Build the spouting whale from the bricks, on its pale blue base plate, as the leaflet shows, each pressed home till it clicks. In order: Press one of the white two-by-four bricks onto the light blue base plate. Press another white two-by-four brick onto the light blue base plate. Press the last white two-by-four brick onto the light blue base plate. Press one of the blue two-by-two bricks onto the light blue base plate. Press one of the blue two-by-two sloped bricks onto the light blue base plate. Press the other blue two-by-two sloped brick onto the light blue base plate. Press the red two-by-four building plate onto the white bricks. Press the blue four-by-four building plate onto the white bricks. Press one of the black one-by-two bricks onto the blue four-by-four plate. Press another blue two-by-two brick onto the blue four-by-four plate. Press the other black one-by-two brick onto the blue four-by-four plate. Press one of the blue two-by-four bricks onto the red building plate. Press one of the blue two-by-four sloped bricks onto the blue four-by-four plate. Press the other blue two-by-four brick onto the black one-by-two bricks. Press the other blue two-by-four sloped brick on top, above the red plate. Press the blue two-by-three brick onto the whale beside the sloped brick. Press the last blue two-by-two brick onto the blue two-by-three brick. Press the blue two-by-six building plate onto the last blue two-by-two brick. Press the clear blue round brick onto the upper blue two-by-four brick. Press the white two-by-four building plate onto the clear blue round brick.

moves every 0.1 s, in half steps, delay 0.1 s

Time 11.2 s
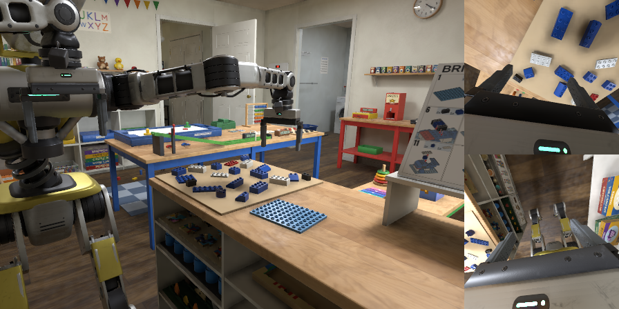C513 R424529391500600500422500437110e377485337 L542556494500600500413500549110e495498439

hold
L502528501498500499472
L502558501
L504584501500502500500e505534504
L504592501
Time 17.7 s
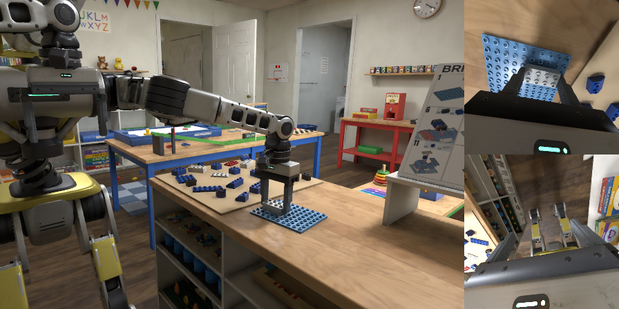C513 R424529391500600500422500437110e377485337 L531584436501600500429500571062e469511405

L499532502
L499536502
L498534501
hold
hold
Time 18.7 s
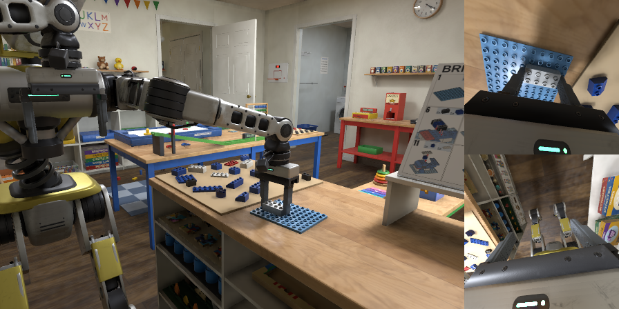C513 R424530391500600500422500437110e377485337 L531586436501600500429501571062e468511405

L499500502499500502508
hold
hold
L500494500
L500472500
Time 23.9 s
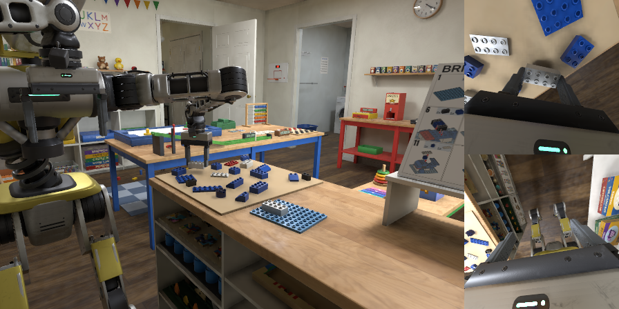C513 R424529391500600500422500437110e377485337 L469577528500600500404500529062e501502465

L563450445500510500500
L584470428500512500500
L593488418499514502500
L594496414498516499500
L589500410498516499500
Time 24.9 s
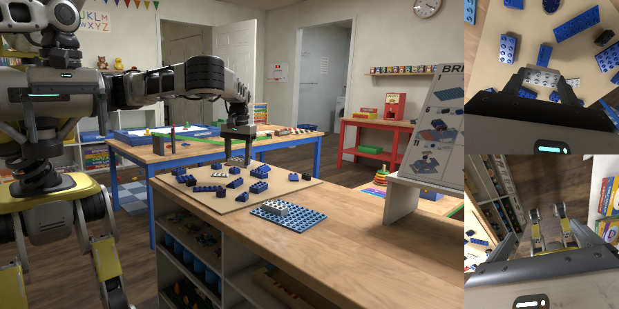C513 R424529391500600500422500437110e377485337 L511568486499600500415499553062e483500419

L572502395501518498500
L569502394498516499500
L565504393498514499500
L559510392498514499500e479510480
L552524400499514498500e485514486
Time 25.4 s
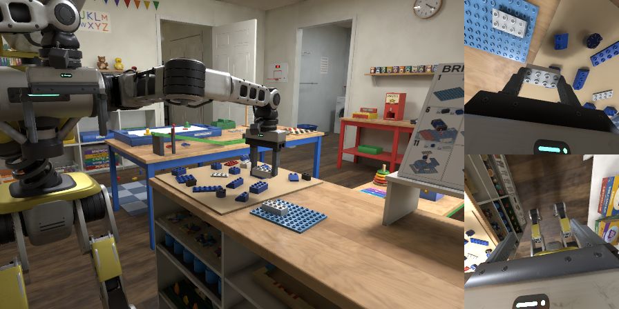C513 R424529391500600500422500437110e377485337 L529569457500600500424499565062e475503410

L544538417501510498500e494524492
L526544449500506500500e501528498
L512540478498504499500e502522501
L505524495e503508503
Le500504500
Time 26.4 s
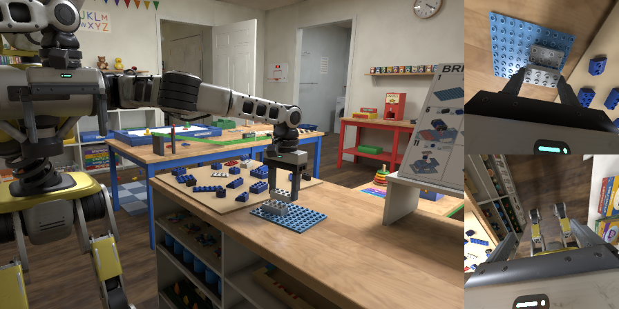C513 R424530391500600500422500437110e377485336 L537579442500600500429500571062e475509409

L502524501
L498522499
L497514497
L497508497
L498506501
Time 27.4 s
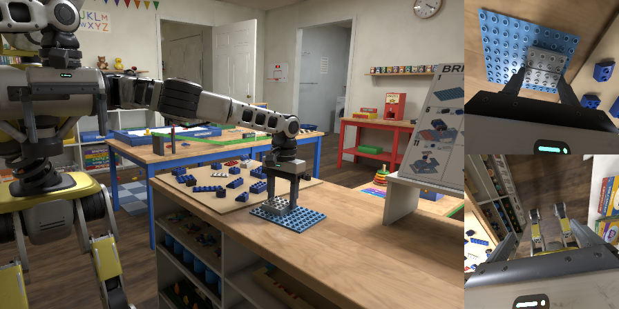C513 R424529391500600500422500437110e377485336 L536585442500600500429500571062e475512410

L501532498
L501534498
L501532498
L501534498
hold
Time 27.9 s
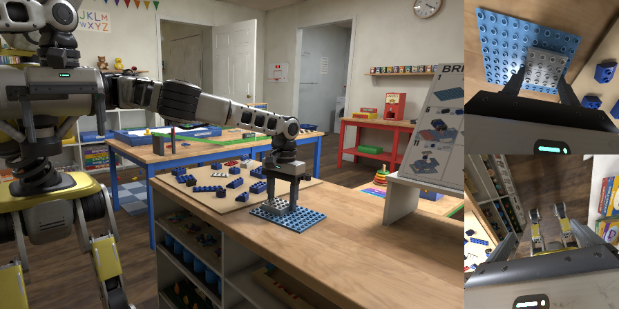C513 R423529391500600500422501437110e377485336 L536586442501600500429500571063e475513410

hold
L501516498e502496501
L501504498
L501502498
L501500498500502500510
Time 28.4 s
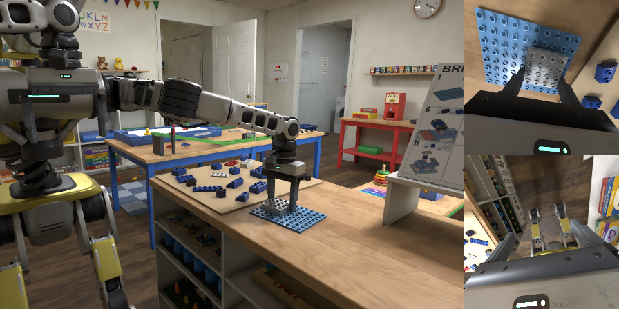C513 R424529391500600500422500437110e377486337 L536586442500600500429500571062e475512409

L500500500500502500508
L500500500
hold
L500494500
L500470500
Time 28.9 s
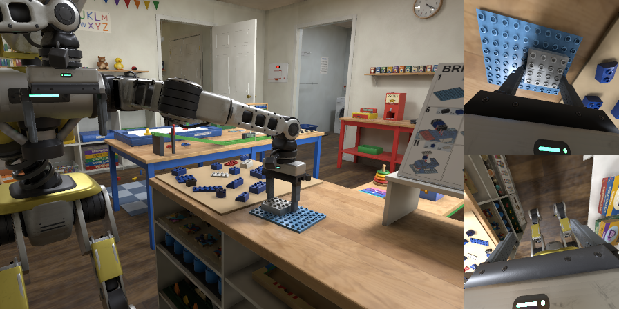C513 R424529391500600500422500437110e377486337 L536585442500600500430500571070e475512409

L498444506500502500500
L492432535500512500500
L487436569499522502511
L482456603499530502500
L477476622500536500500e539476540
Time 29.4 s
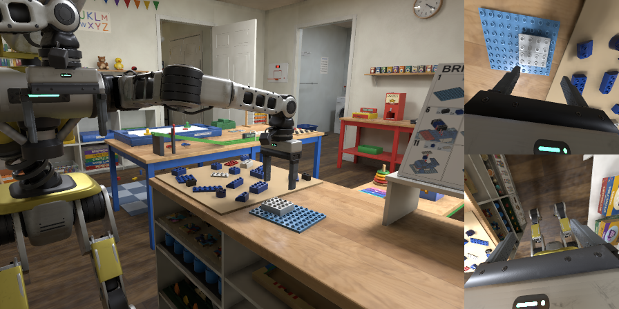C513 R424529391500600500422500437110e377486337 L534570455500600500441500581081e477504412

L475492630500540500500e548482553
L474498632500544500500e551488562
L476500632502548501500e551492570
L476498632502548501500
L474498632502548501500
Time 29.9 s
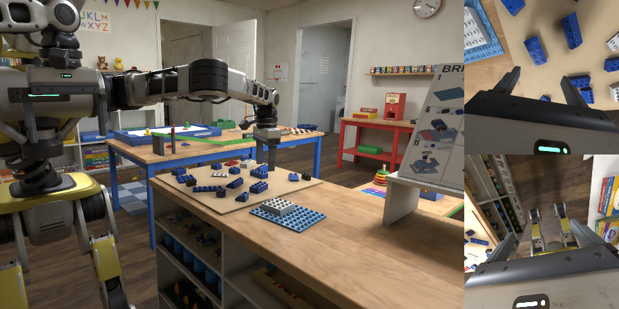C513 R424530391500600500422500437110e377486337 L528569491500600500477500597081e491500430

L475498630500550500500
L475498630500548500500
L474498632500546500500
L474500632502544499500
L475506630502542499500
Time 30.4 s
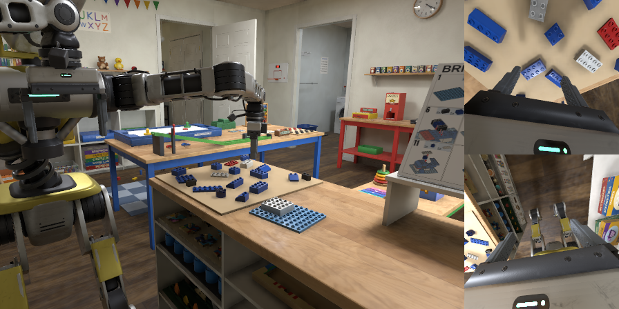C513 R424529391500600500422500437110e377486337 L521569526500600500520500598081e501501458

L478522618502536501500e503510609
L480538602500530500500
L489546563501520498500
L496544528502510499500
L503526505502504499500
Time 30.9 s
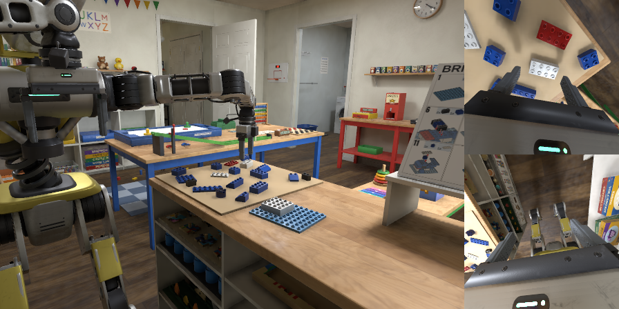C513 R424529391500600500422500437110e377485336 L517578548500600500543500590081e500505480

hold
L501500498500500500500
hold
L502502501
L501516502500502500500
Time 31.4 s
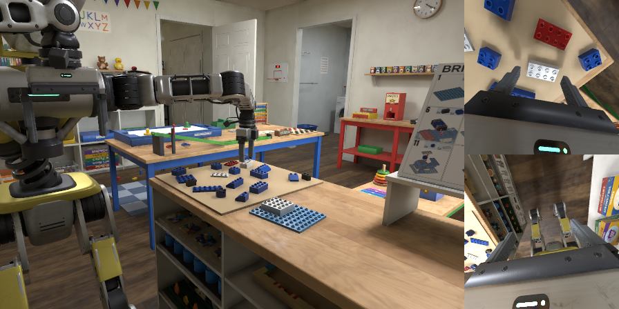C513 R424529391500600500422500437110e377485337 L517579548500600500543500590081e500505480

L501528502500504500500
L501528502
L500520500
L500512500
L500506500
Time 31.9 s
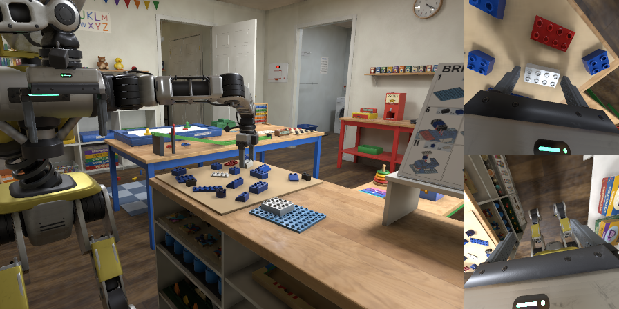C513 R424529391500600500422500437110e377485337 L517585548500600500545500589081e500507482

hold
hold
L500500500500500500460
L500500500500500500460
L500500500500500500460
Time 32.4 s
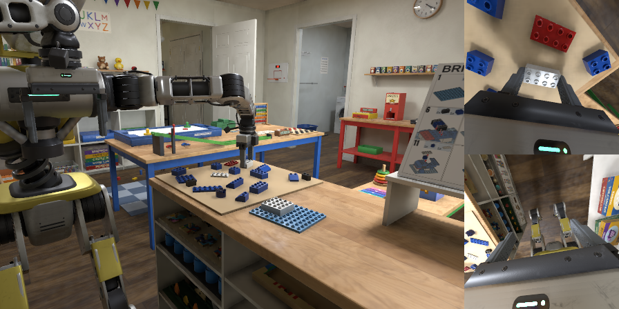C513 R424529391500600500422500437110e377485337 L517585548500600500545500589063e500507482

L500500500500500500490
L500500500500500500490
L500500500500500500490
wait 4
L500470500
L502440494
L506426471500504500500
L512432441500506500500
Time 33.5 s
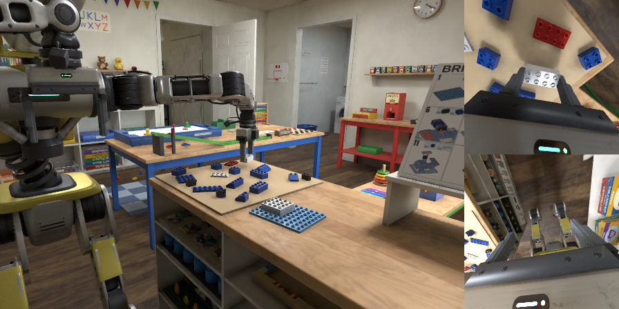C513 R424529391500600500422500437110e377485337 L517575546500600500546500589062e501504477

L522452406500506500500
L526474383499508502500
L527490371499510502500e489482389
L527498371499510502500e480482393
L527500371498510499500
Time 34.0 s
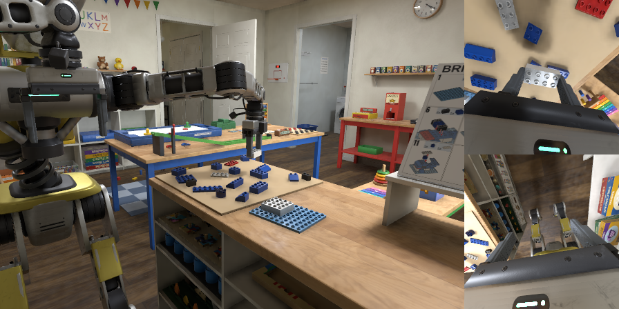C513 R424529391500600500422500437110e377485337 L524568516500600501553499585062e499499449

L528502369498510499500
L528502369499510502500
L529500371499512502500
L529500371498512499500
L527502371498512499500
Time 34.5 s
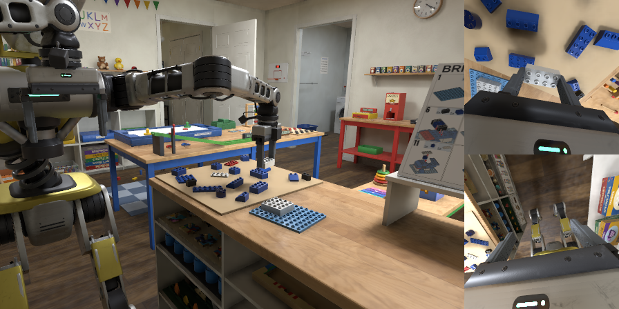C513 R424529391500600500422500437110e377485337 L531568481500600500561500579062e488499425

L527502371500510500500e452500439
L530502369500510500500e454500448
L530502369500510500500e460502458
L527508373498510499500e468512466
L526522383498508499500e476522475
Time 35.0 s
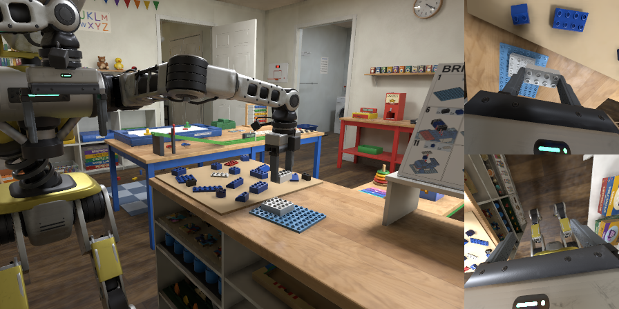C513 R424529391500600500422500437110e377485337 L539569446500600501568499573062e476501412

L522538398498506499500e486528484
L514544435500504500500
L506542471
L504526493498502499500
hold
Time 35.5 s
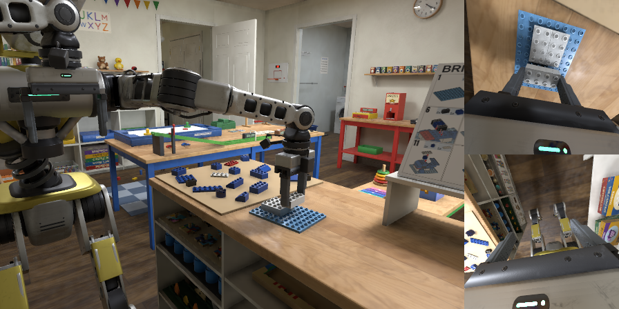C513 R424529391500600500422500437110e377485337 L542579431500600500571500571062e475507410

hold
hold
L498506499
L499512498
L499520498
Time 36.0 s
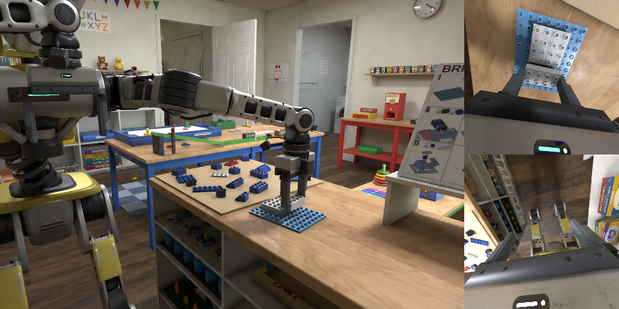C513 R424529391500600500422500437110e377485336 L542580431500600500571500571062e475508410

L500524500
L499522502
L497514503
L499510504
L501506502
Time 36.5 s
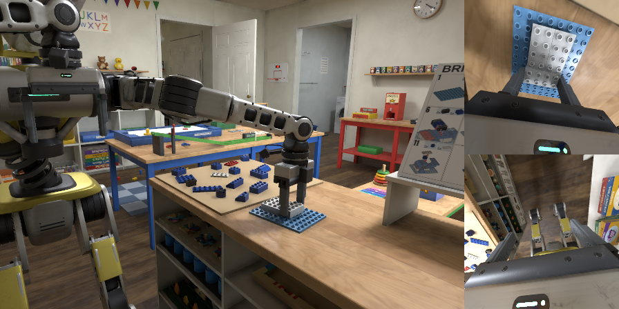C513 R424529391500600500422500437110e377485336 L541585431500600500571500570062e475511410

L503504503
L503504505
L501508502
L498514499
L499524498
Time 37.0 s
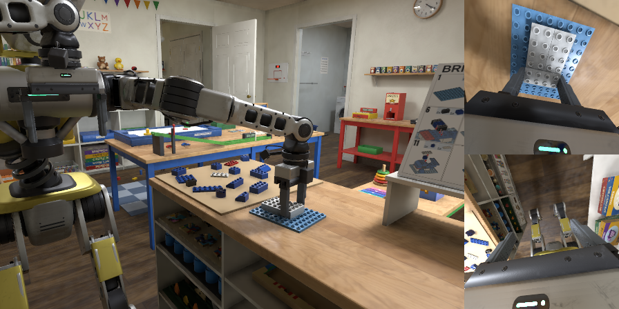C513 R423529391500600500422500437110e377485337 L542585431500600500571500571062e476511410

L499532498
L499536498
L498534499
hold
hold
L499518498
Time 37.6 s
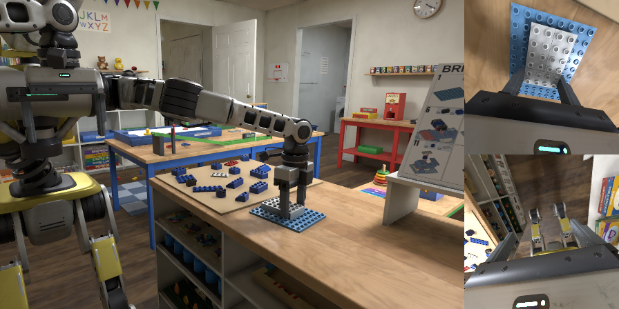C513 R423529391500600500422500437110e377485336 L542586431501600500571500571063e476512410

L499504498
L499500498
L498500499501500502510
L498500499499500502508
hold
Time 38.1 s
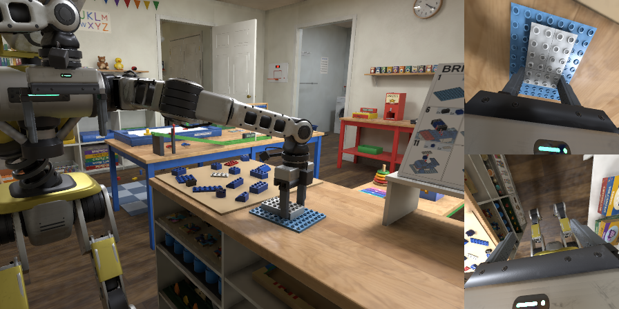C513 R424529391500600500422500437110e377485337 L542586431500600500571500571070e475512410

L500498500500500500500
L500494500
L500470500e499478498
L498446506e500462500
L493434531500502500500
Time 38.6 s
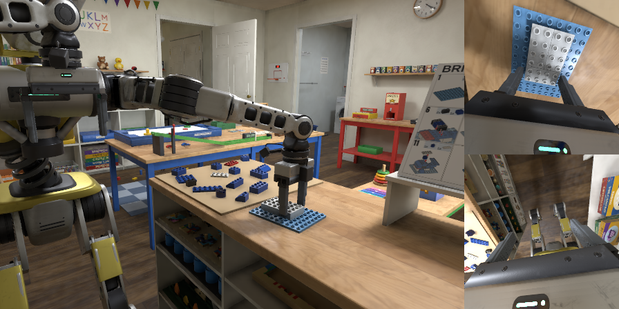C513 R424529391500600500422500437110e377486337 L542580432500600500571500571070e475507410

L487438563500506500480
L484452595500508500500
L480476617500508500500
L478492625501510502500
L476496626502512501500e542486545
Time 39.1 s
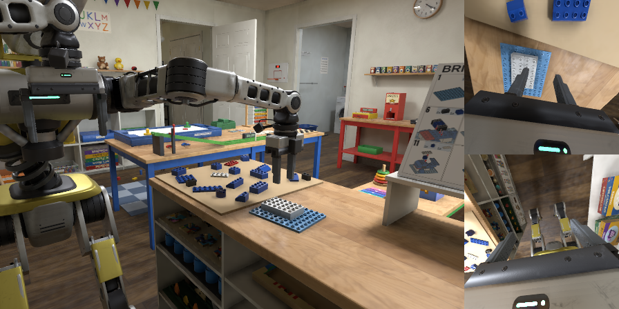C513 R424529391500600500422500437110e377486337 L537569457500600500576500565050e480501415

L476498626500512500500
L477500629500512500500
L477502629502512501500
L476498626502512501500
L476498626500512500500e541494584
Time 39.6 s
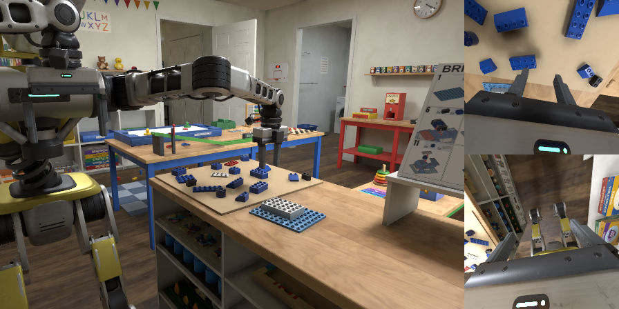C513 R424529391500600500422500437110e377486337 L531569491500600500582500557050e492499432

L478498627500512500500e539494594
L478500627500514500500
L478500627502514499500
L477498629502512499500
L475498628500512500500
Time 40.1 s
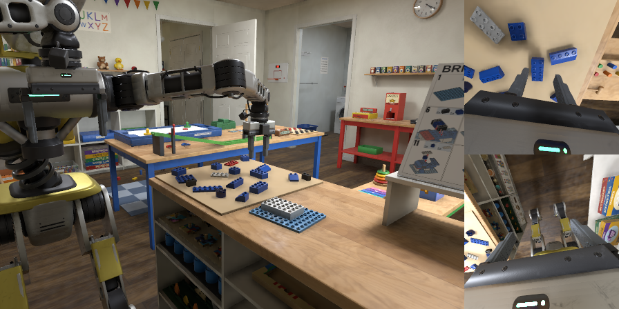C513 R424529391500600500422500437110e377485337 L525569525500600500589500546050e500500459

L476498626500512500500
L478500627501510498500
L478502627502510499500
L476508624502510499500
L479524613501508498500
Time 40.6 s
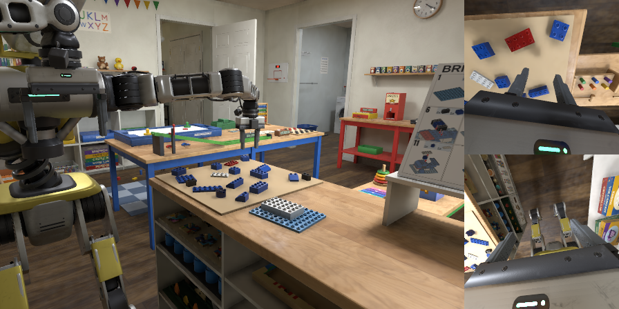C513 R424529391500600500422500437110e377485337 L519569559500600500593500537050e497505491

L484538595500506500500
L492544560
L499540527502502499500
L503526505
hold
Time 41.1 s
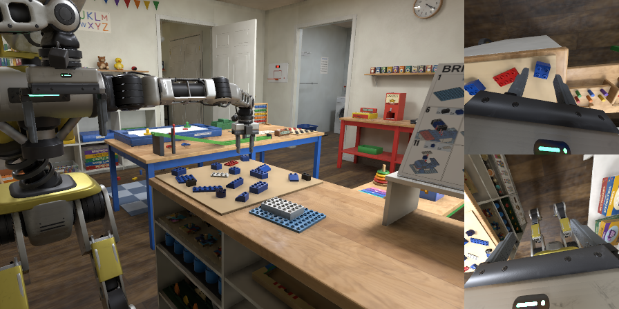C513 R424529391500600500422500437110e377485337 L516579573500600500594500533050e489509508

hold
hold
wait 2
L502500499
hold
hold
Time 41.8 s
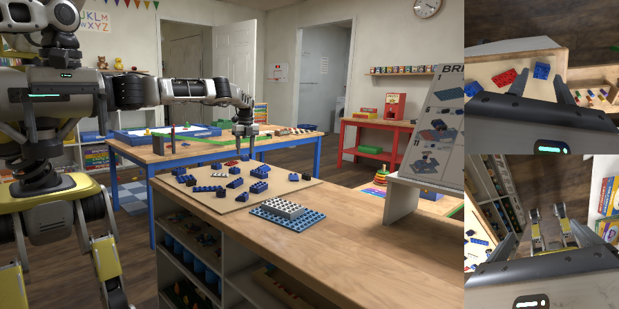C513 R424529391500600500422500437110e377485337 L516579573500600500594500533050e489509508

hold
L498516499
L498528499
L498528501
L500520500
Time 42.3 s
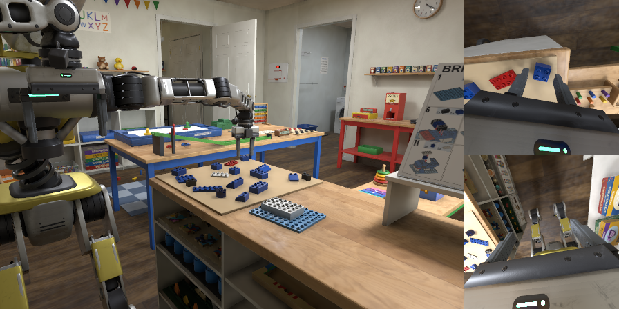C513 R424529391500600500422500437110e377485337 L516583573500600500594500533050e489510509

L500512500
L500506500
hold
hold
L500500500500500500460
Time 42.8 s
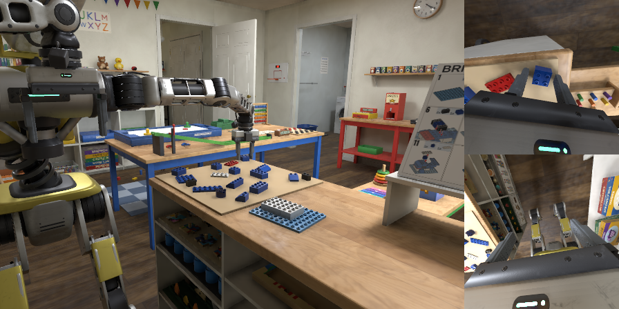C513 R424529391500600500422500437110e377485337 L516585573500600500594500533050e488510509

L500500500500500500460
L500500500500500500461
hold
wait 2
L500470500
L502440494
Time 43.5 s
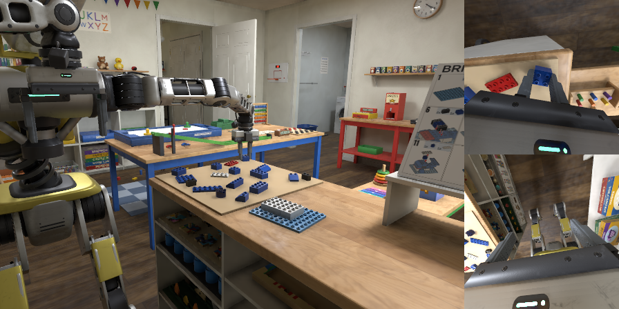C513 R424529391500600500422500437110e377485337 L516585573500600500594500534030e489510509

L507426469500498500500
L515432440500496500500e540468424
L522452404500494500500e547468399
L527474381498492499500e541470383
L528490369499490502500
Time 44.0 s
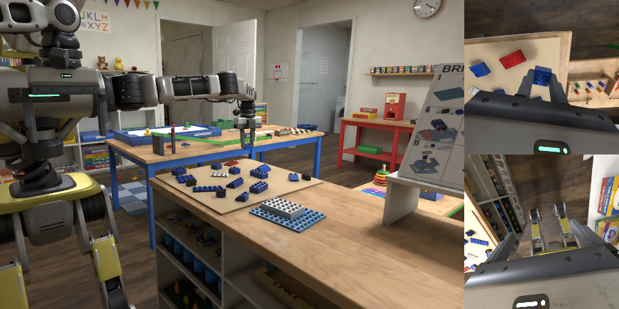C513 R424529391500600500422500437110e377485337 L519569558501600501593499537030e499503486

L528498367499488502500
L528502367499488502500
L528502367498488501500
L528502367498488501500
L528502367498488501500
